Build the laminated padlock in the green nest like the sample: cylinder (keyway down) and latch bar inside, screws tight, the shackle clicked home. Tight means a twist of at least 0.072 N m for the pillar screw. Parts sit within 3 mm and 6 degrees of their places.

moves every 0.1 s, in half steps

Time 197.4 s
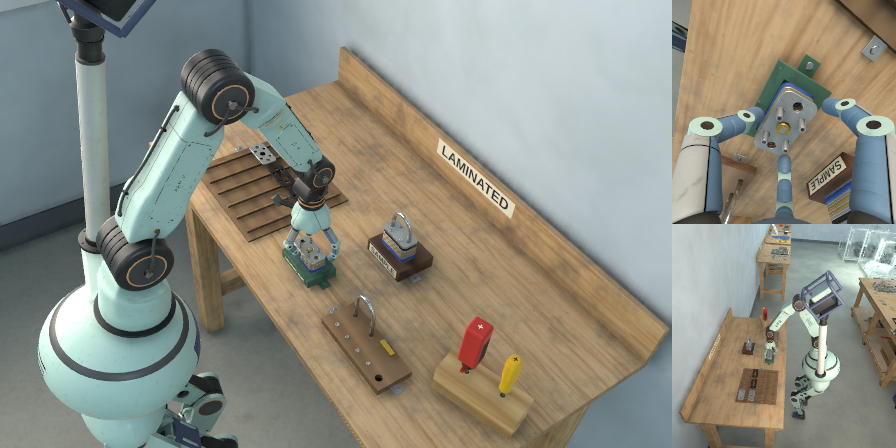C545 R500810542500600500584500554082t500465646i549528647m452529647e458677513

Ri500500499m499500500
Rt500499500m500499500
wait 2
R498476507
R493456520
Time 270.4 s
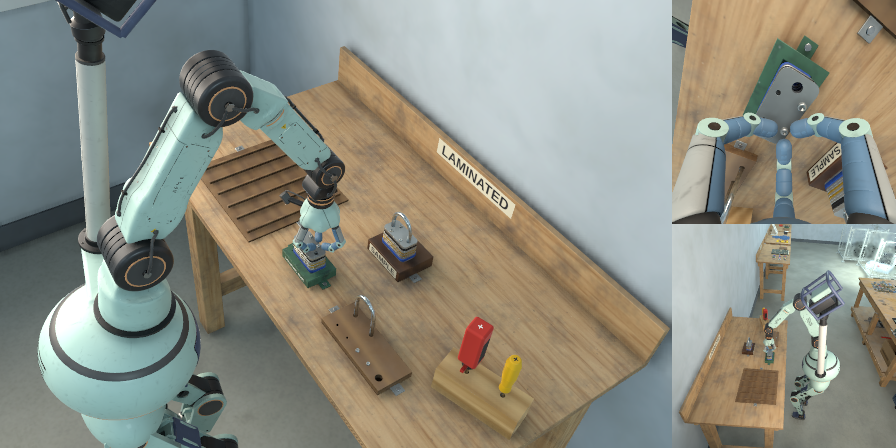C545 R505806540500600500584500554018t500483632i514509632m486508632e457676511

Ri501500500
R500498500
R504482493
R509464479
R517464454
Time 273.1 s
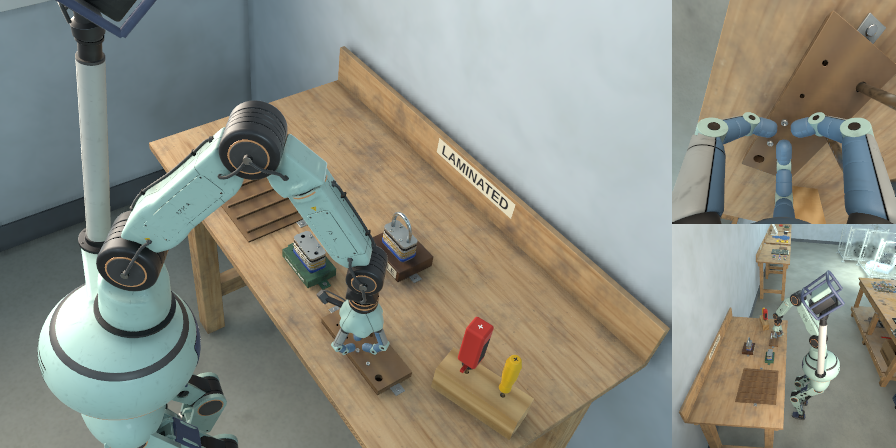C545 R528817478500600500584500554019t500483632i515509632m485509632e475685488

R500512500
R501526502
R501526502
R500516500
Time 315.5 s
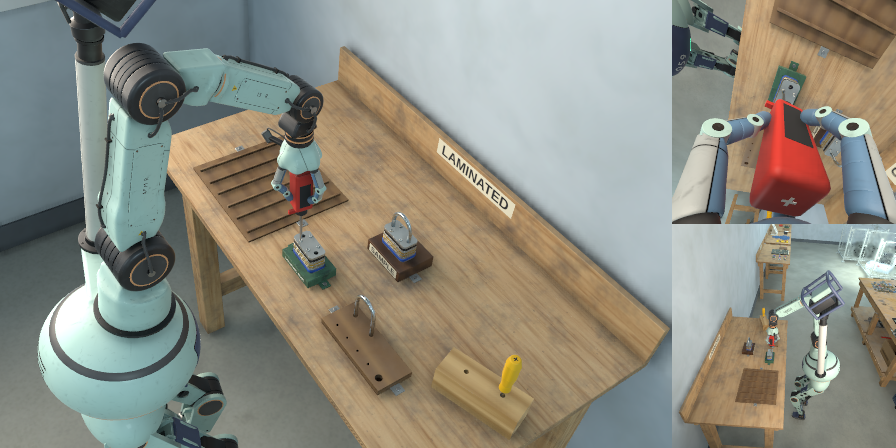C545 R494768544503600500592498539040t500476645i525515645m475515645e431665496

R500512500
hold
hold
hold
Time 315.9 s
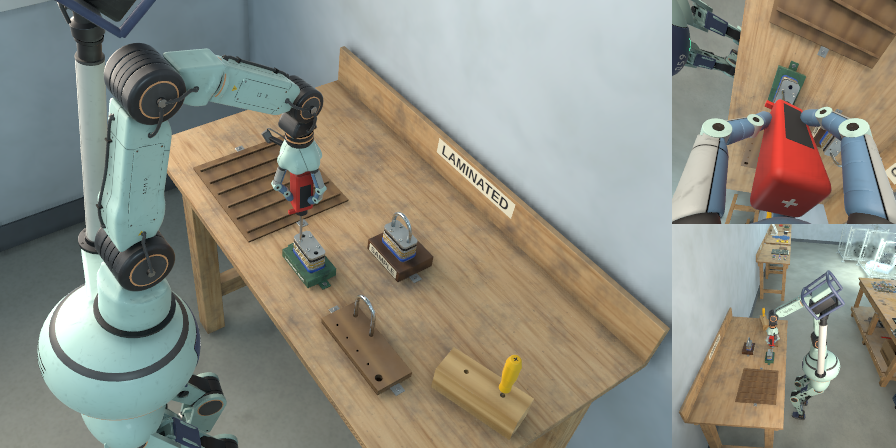C545 R494768544503600500592497539040t500476645i525516645m474515645e432665496

hold
hold
hold
R498512499
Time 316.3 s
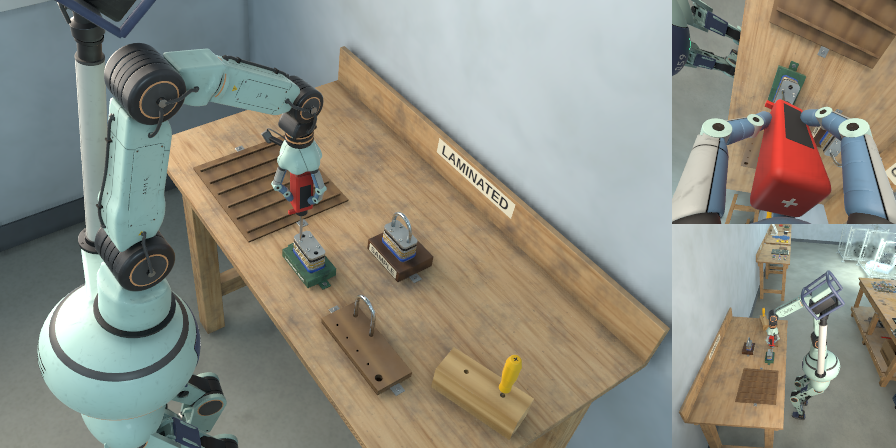C545 R494768544503600500592497539040t500476645i525516645m474515645e432665496

hold
hold
hold
hold
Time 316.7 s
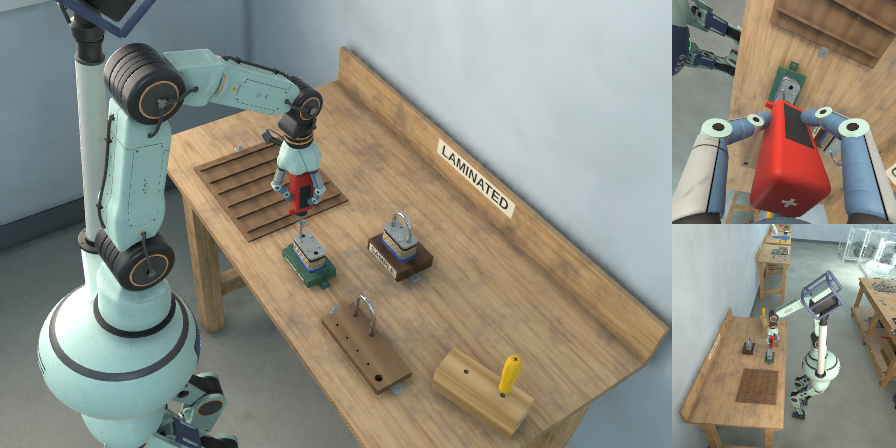C545 R494768544503600500592497539040t500476645i525516645m474515645e432665496

R500510500
Rm540483476
hold
hold
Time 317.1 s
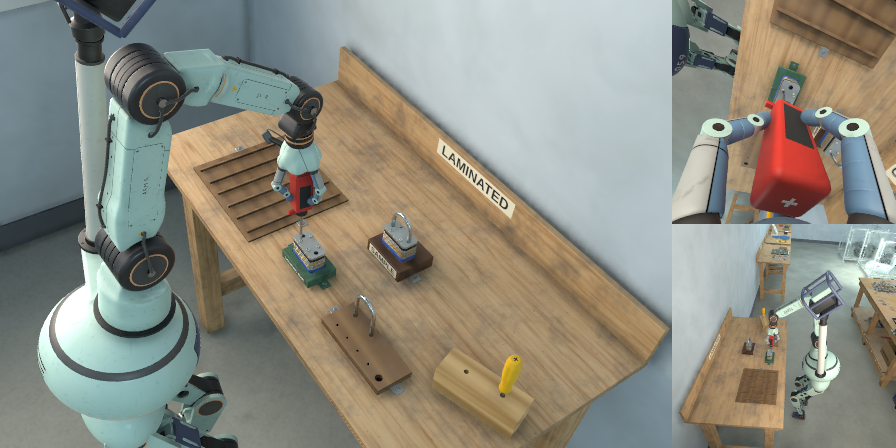C545 R494768544503600500592497539040t500476645i525516645m474515645e432665496

R500510500
hold
hold
Rt500520491
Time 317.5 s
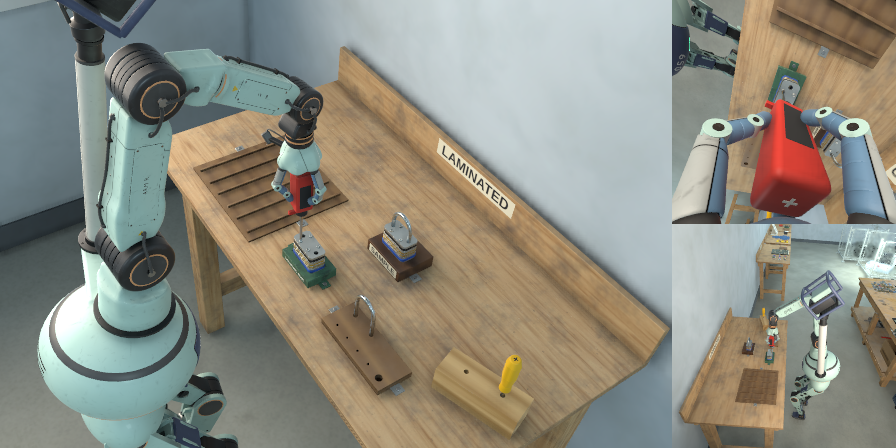C545 R494768544503600500592498539040t500476645i525516645m474515645e432665496

R498510499
hold
R500510500
R500510500m540484476
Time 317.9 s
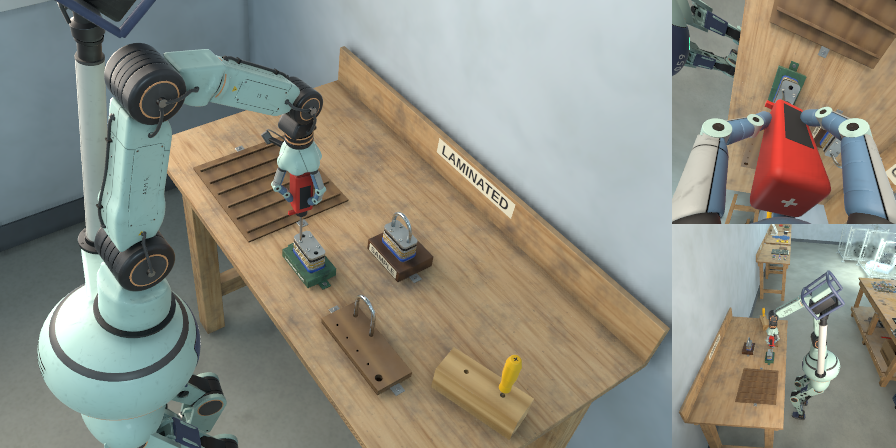C545 R494769544503600499592498539040t500476645i525515645m474515645e432665496

hold
hold
hold
hold
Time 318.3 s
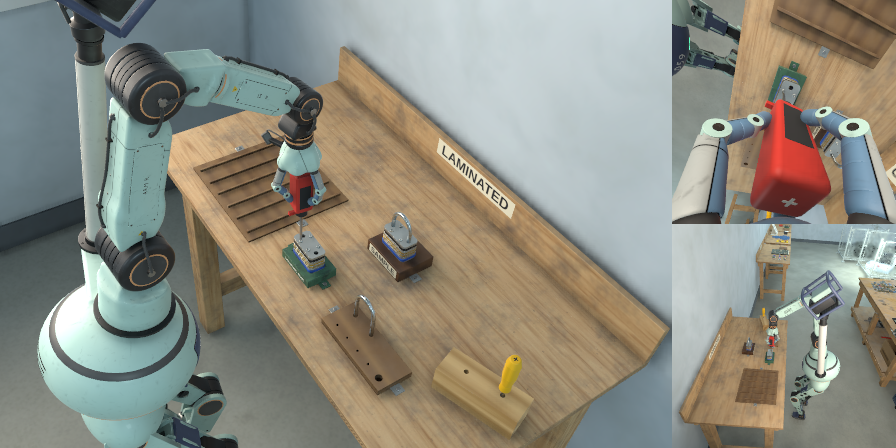C545 R494769544503600499592498539040t500476645i525515645m475516645e432665496

hold
hold
Ri458486473m540483475
Rt500519491m541480472
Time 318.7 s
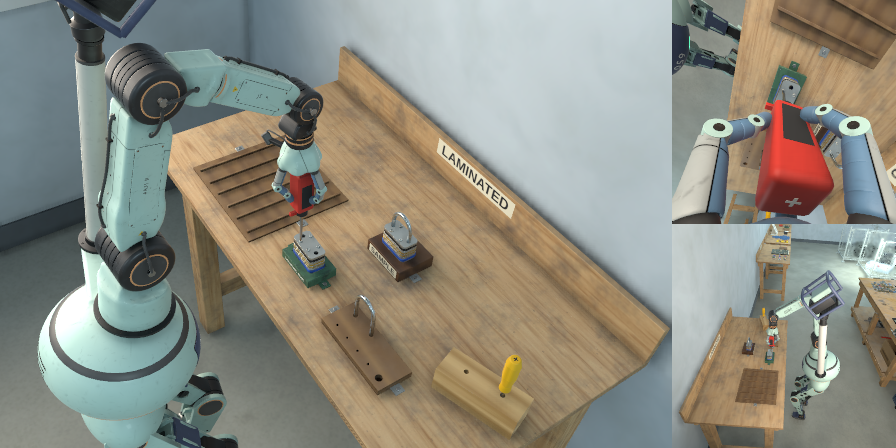C545 R494769544503600500592498540040t500478645i529513645m479520645e432665496

Ri455488472m539477471
R498508501i452491472m536473472
Rt501517492i449495471m531470473
Rt501516493i448496471m530468474
Rt501516493i447497471m529467474
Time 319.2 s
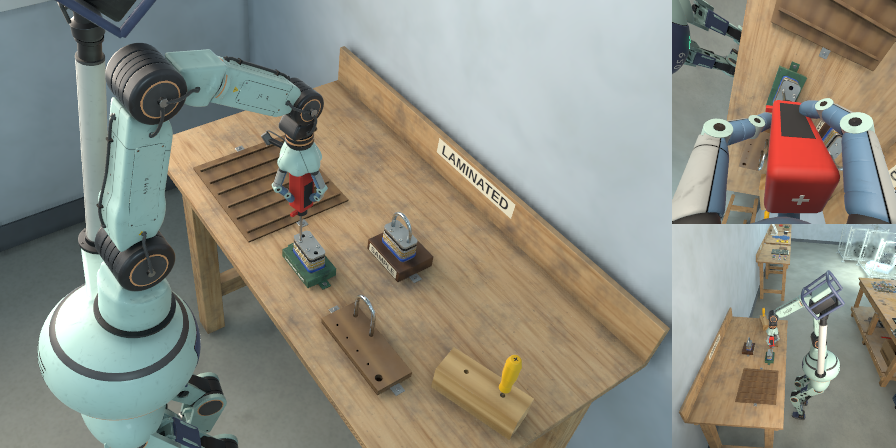C545 R494769544502600500591498541040t500478645i533509645m484523644e432665496

Rt501517493
R498502501t501517492i447498471m528467474
R498498501500504500500t501518492m528467474
R498498501500492500500t501519491i447499471m527466474
R499498498502478499500t502519491
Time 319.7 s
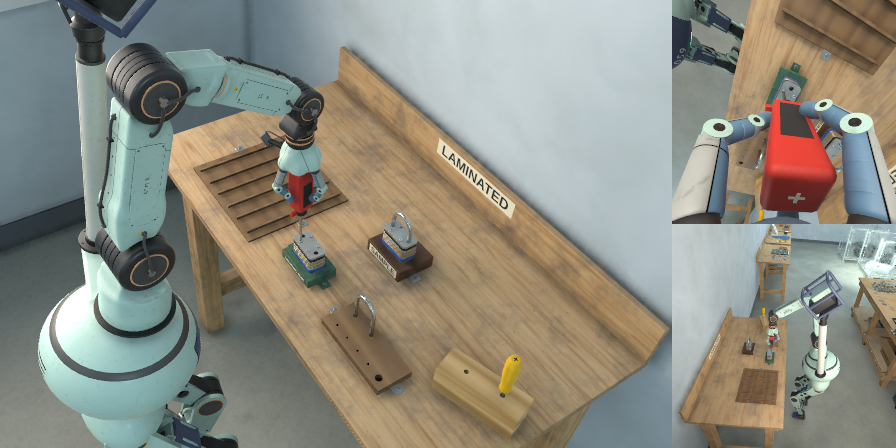C545 R494769544502600500588498547040t500477645i532510645m482520644e432665496

R499498498501470498500t502520491m527467475
R499498498499468498500t502521490
R499498498500468500500t502521490
R501498498502470499500t502521490i453493472m534472474
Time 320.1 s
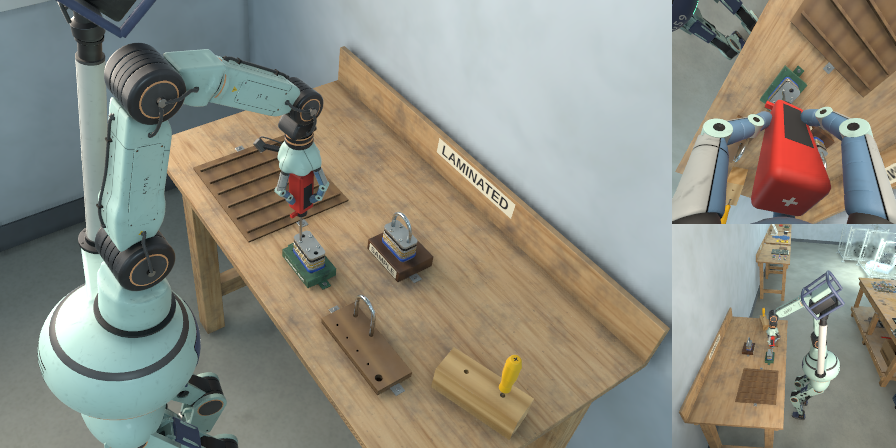C545 R494769544502600500573498569039t500477646i525516645m474514646e431665496

R499496498502470499500t502521490m536475474
R499496498500468500500t502521490i456489471
R501496498500468500500t502521489i458486470m541479473
R502496499502468499500t501521490i461484471m543482474
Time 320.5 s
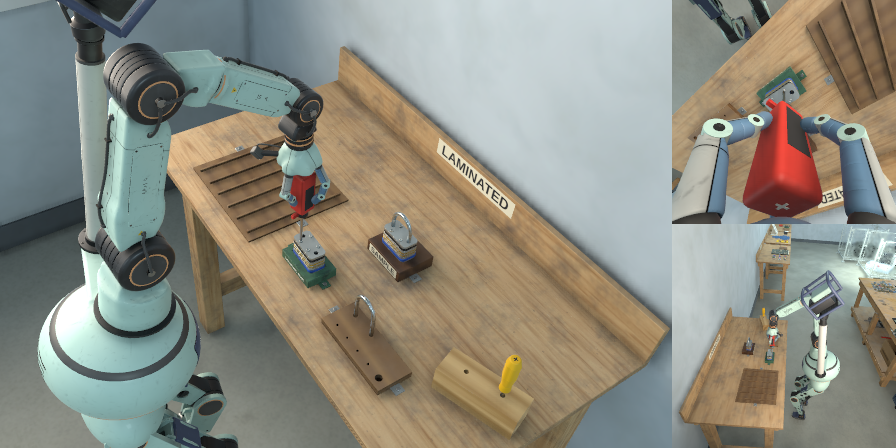C545 R494769544502600501553498585040t500477646i516520644m467508646e431665496

R500494500502476499500t501521490i463482472m545485474
R500494500502484499500t501520490i466480473m547489474
R500494500502490501500t501520490i468478473m548490473
R500498500501494502500t501520490i469477474m550492473
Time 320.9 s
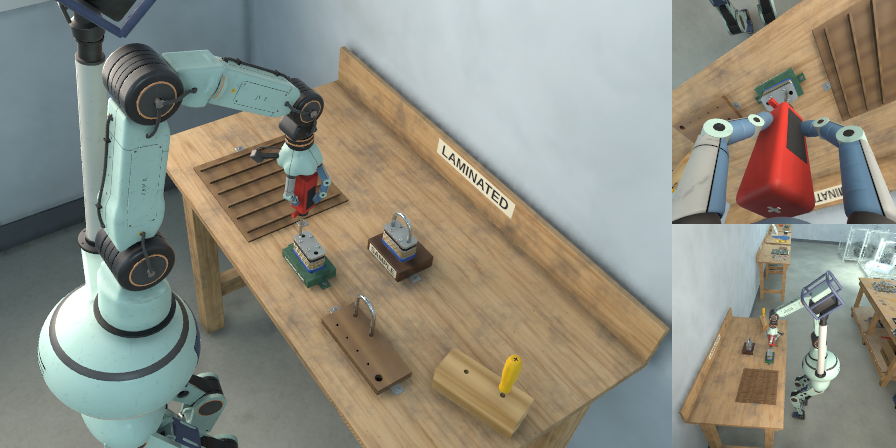C545 R494768544502600502542498591040t500477645i514521643m465506646e431665495

R500498500500496500500i470476474m550493473
hold
Ri471476475m551494472
Ri471476476m551494472
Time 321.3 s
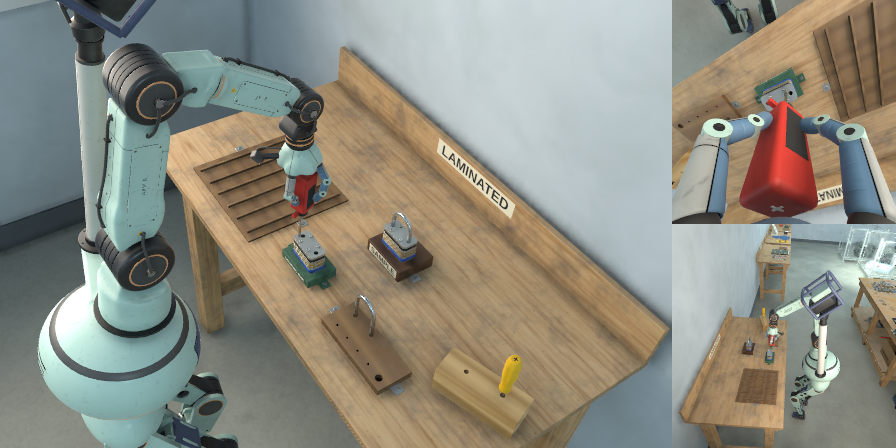C545 R494768544502600502541498591039t500477645i518519644m468510646e431665495

R500496500500502500500
R502490501500508500500
R505484503500514500500m547488471
R505486503500522500500
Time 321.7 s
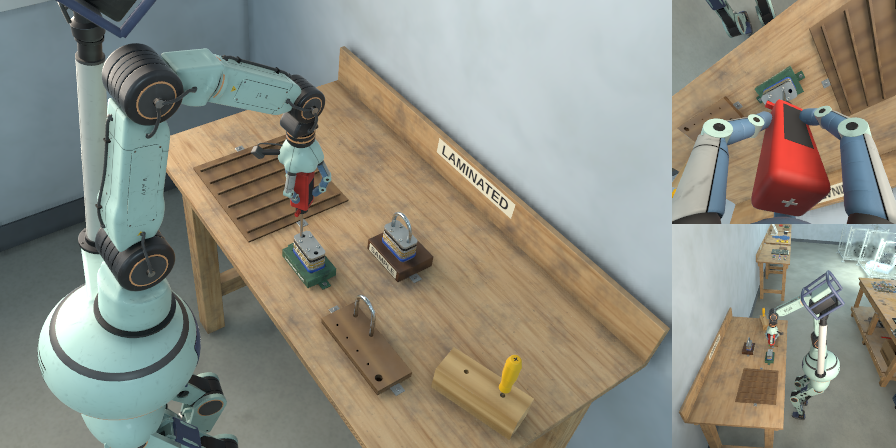C545 R494766544502600502546498589039t500477645i526514645m475516646e431665495

R507492504500528500500t500520491i461483475m543484472
R510496506501530502500i459485474
R510498508501532502500
R510498506500534500500
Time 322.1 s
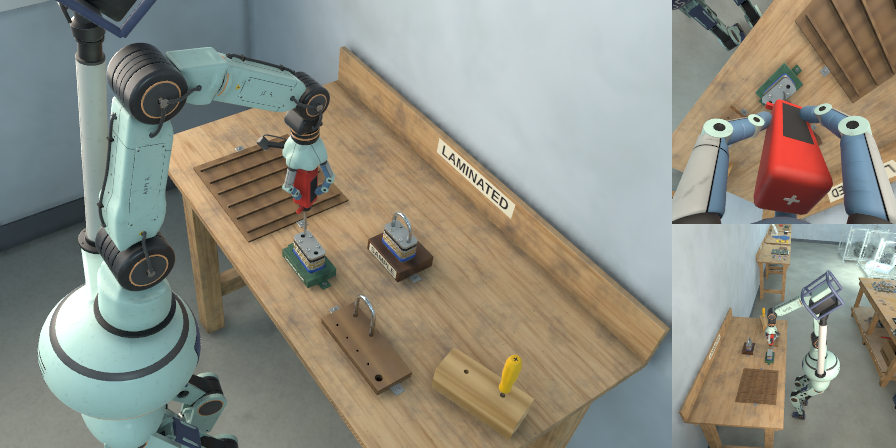C545 R496765545502600501567498574039t500477646i528512646m478518645e432665496

R510498506500534500500i457487474m539482473
R510498506500532500500
R510498506500534500500
R510496506501534502500t500519491i456488473m539481474
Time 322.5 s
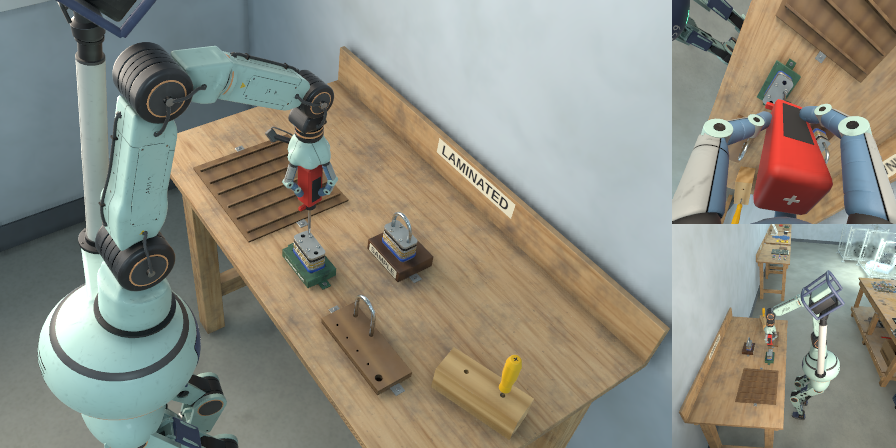C545 R499765547502600501584498554039t500477646i528513646m477518645e434666498

R510498506501532502500
R507502504500526500500
R505502503500518500500m538482475
R502500501502510499500
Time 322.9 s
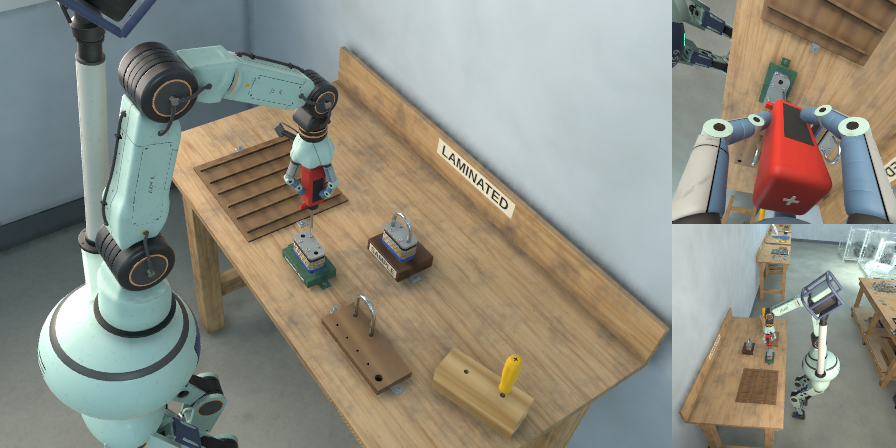C545 R500766547501600500592499539039t500477646i527514646m476516645e436667499

hold
Ri456487472
R500498500
hold
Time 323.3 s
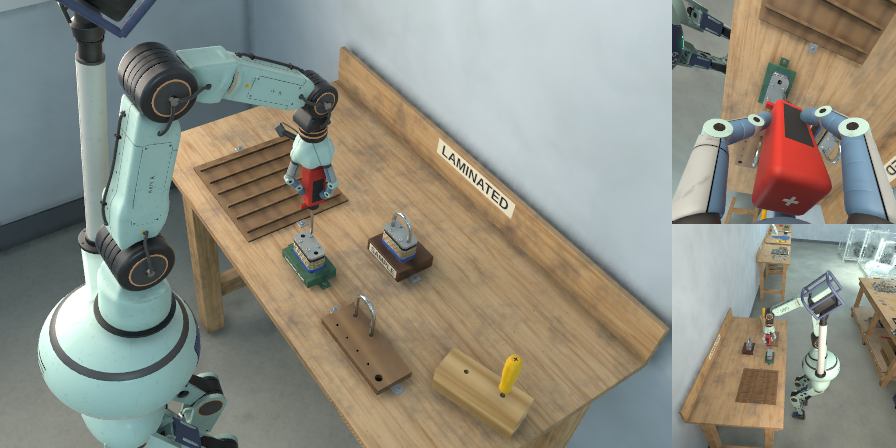C545 R500766547501600501592498539039t500477646i526515646m475516646e436667499

hold
R498502501
R496504501
R496504501
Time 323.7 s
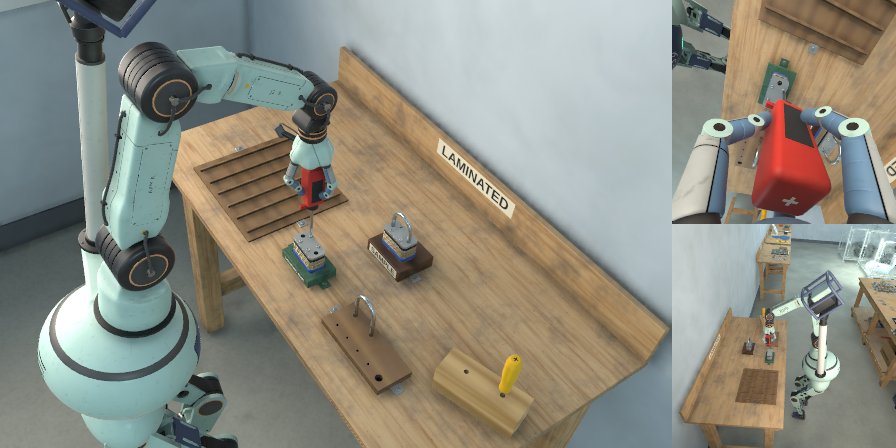C545 R500767548501600501592498539039t500477646i526515645m475516646e436667499

R498504501
R499504498t501518492
R499506498
R500508500i457487473
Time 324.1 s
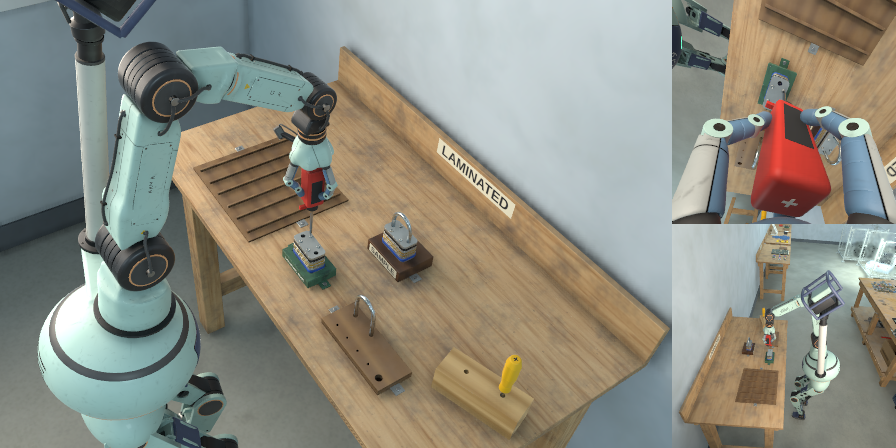C545 R500767548502600501592498539039t500477646i526515645m475515646e436667499

R500510500498500501500
R500512500
R500514500
R498516501
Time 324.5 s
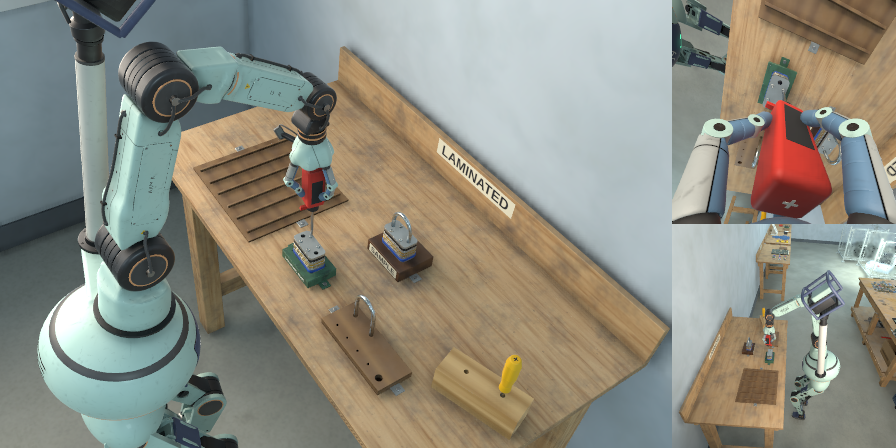C545 R500767547502600500592498539039t500477645i525516645m474515645e436667500

hold
Rt500526484i465478477m537478476
hold
hold
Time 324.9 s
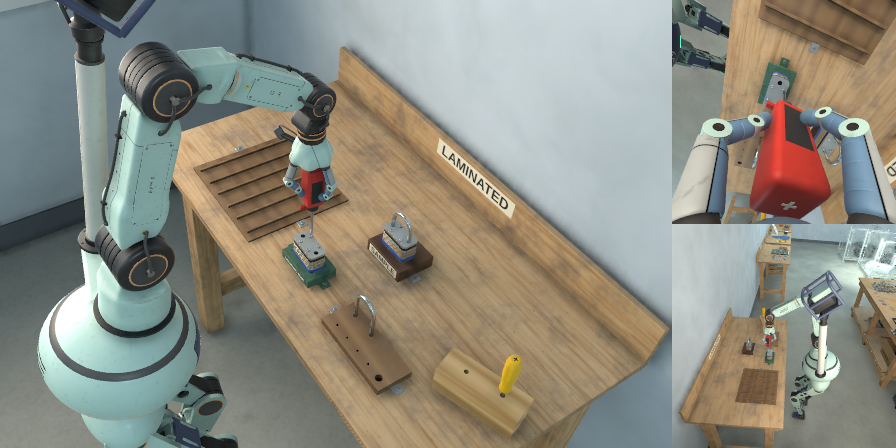C545 R500768548502600501592498539038t500477645i525514645m474514645e436667500

hold
hold
hold
hold
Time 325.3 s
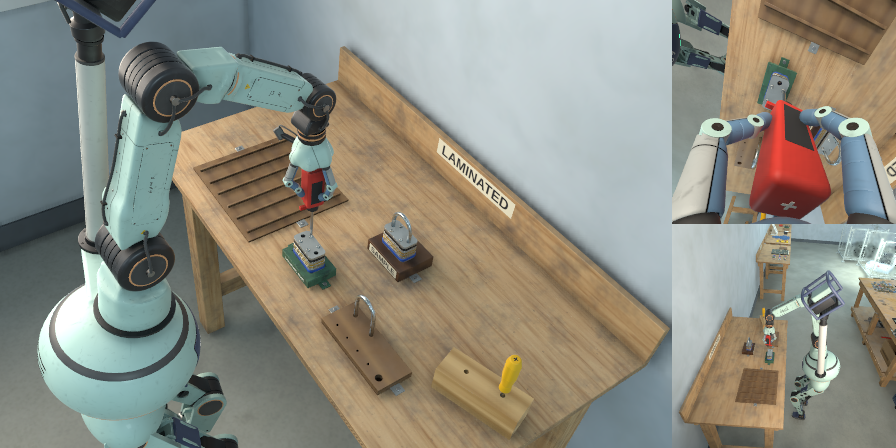C545 R500768548502600501592498539038t500477644i525514645m474514645e436667500

Rt500526486i464481478m537480477
R498512501
hold
hold
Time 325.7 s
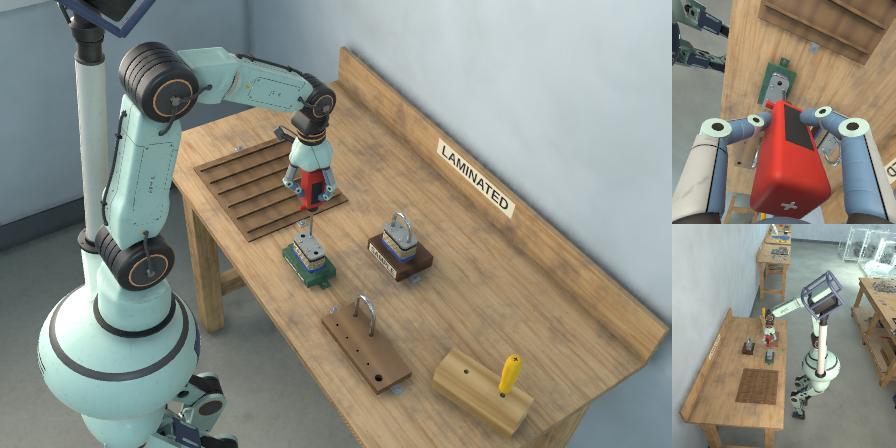C545 R500768548502600501592498539038t500477644i525514645m474514645e436667500

hold
hold
R498512501
hold
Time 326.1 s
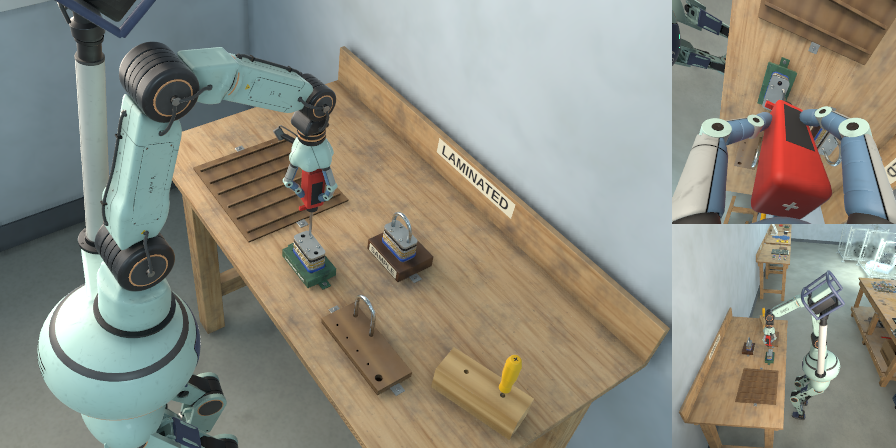C545 R500768548502600501592498539038t500477644i525514645m474514645e437667500

hold
hold
Ri463482477
hold
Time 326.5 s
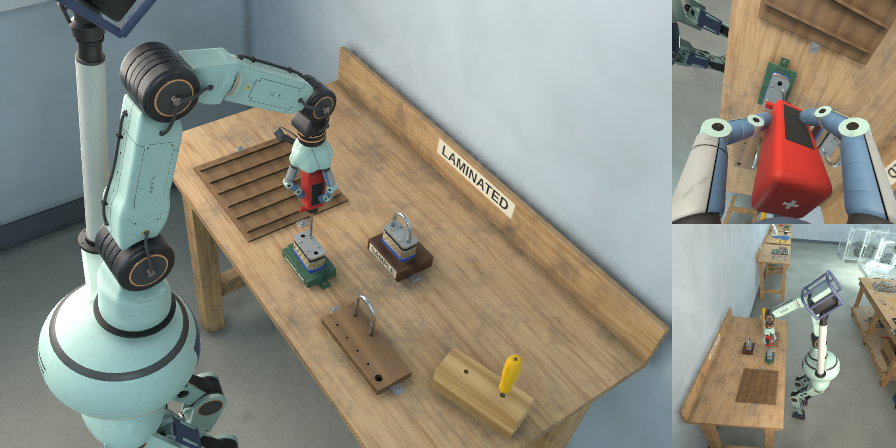C545 R500769548502600501592498539039t500477645i525514645m474515645e437667500

hold
hold
hold
hold
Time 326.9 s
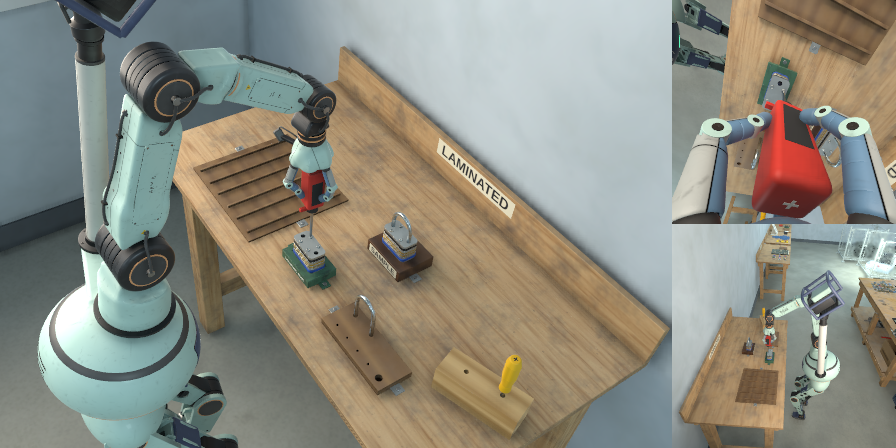C545 R500769548502600500592498539039t500477645i526513645m475516645e437667500

R498508501
Ri461485477m535477477
Ri458487477m532475478
Ri455491476m528472478
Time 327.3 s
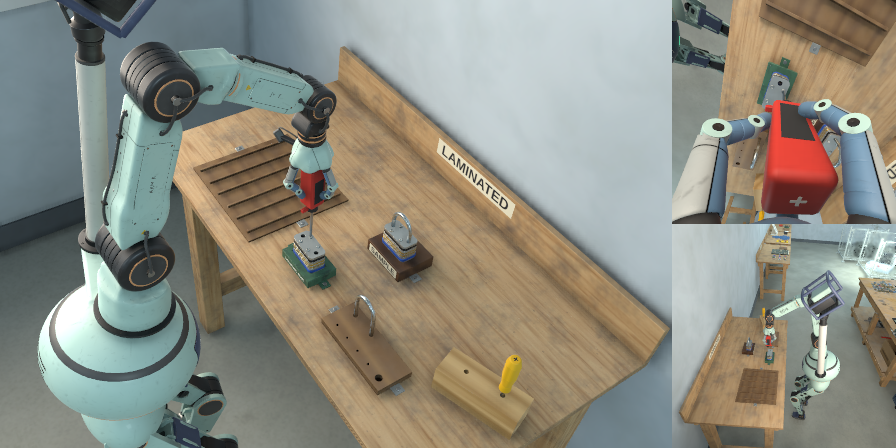C545 R500769547502600501591498540039t500478644i532508645m483521644e437667500

Ri453493475m525469478
Rt501524487i452494475m524467478
Rt501524487i451495475m524466478
hold
Rt501524487i450496474m523465477
Rt501524487i450497473m523464477
Rt501524487i449498473
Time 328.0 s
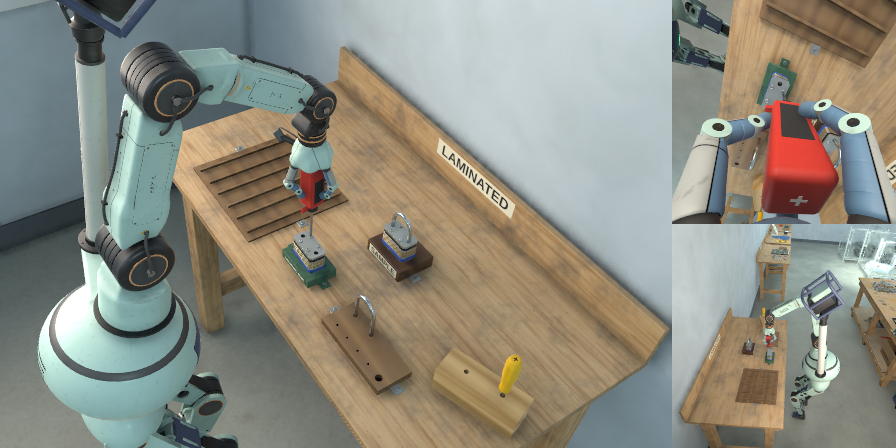C545 R500769548502600501591498541039t500478644i532509645m482519644e437667500

Rt502524487i449499473m523463477
R500502500t502524487m523463476
R500498500500504500500t502524487i448500472m522462476
R499498498500492500500t502524487m525467476
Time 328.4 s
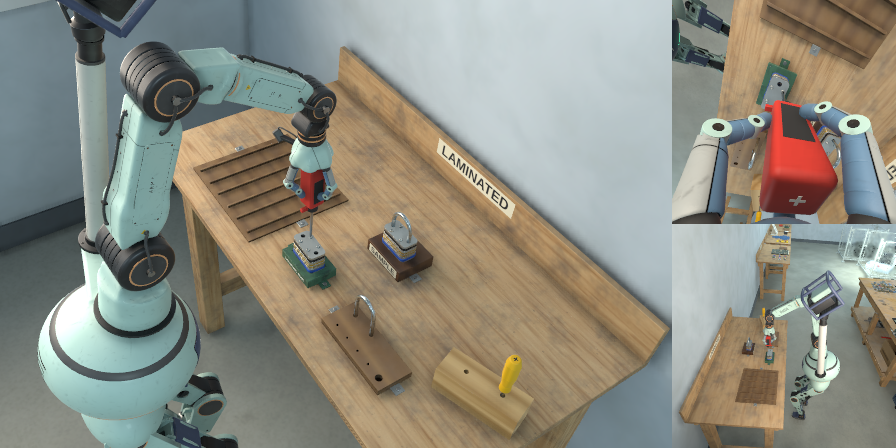C545 R500769548502600501590498543037t500478644i530511646m478513645e437667500

R499498498498480501500t502524487
R501498496498476501500t502524487m527470476
R501498496500474500500t502524487
R501498496500472500500t502524487m531474476
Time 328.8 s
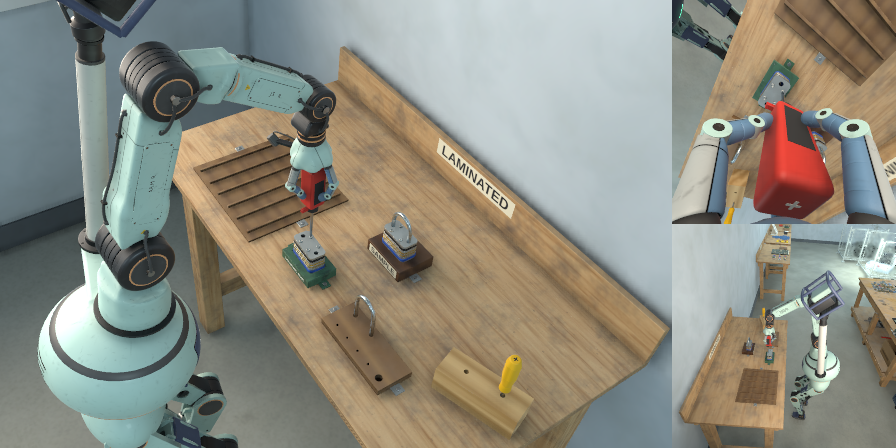C545 R499769548502600501578498563037t500478644i523518645m472508645e436667500

R501496496500472500500t502524487i456492473m533476476
R503496497500472500500t502523487i459489474m535478476
R503496497500472500500t502523488i462486475m538481476
R503496497500472500500t502522488i464484476m540483476
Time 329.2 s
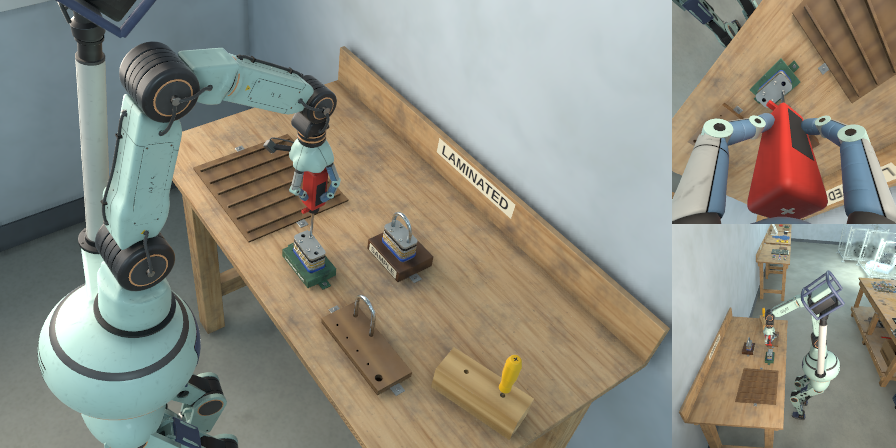C545 R500769547501600501561498580038t500480644i515522644m467503645e436667500

R503494497500472500500t502522488i467481476m542486475
R502494499500478500500t501521489i470479477m544488476
R502494499500486500500t501521489i471476477m545491476
R500498500500490500500t501521489i472475477m545492476
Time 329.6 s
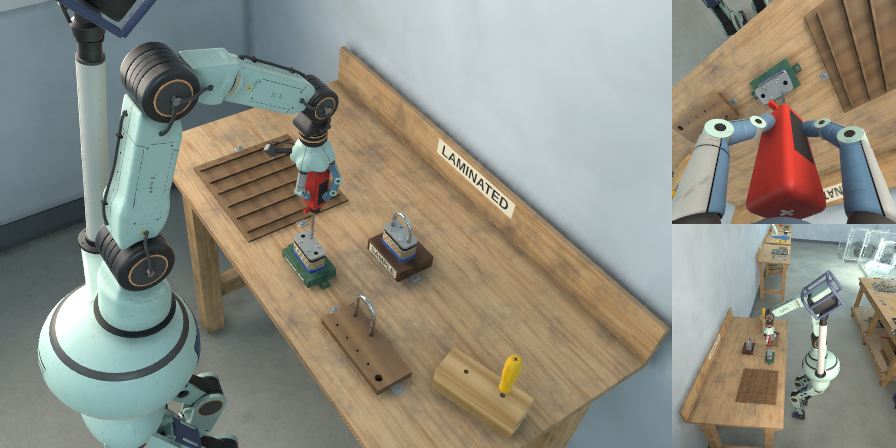C545 R500768547501600502548498588038t500480644i514523643m467503645e437667500

R500498500500494500500t501521489i472474477m546493476
Rt501521489i472473476m547494476
Ri472473476m547495475
Ri472472476m548495475
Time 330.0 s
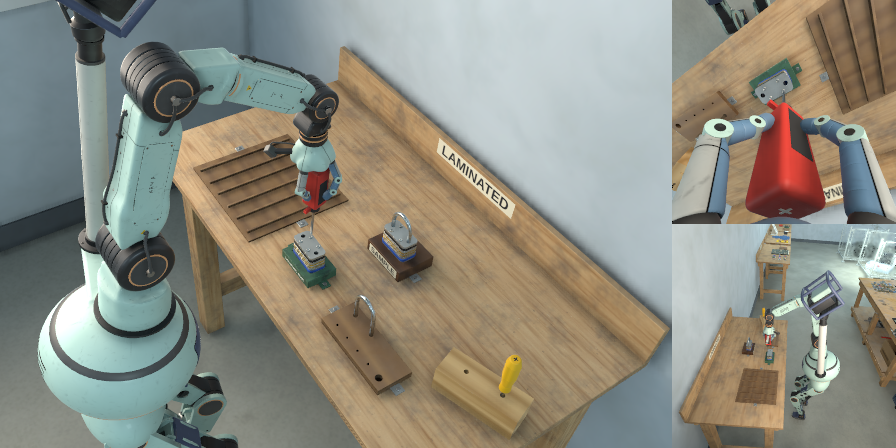C545 R500768547501600502546498589037t500479644i517520644m468505645e437667500

Ri471472475m548496474
R499496498
R499490496500506500500
R498484492500516500500
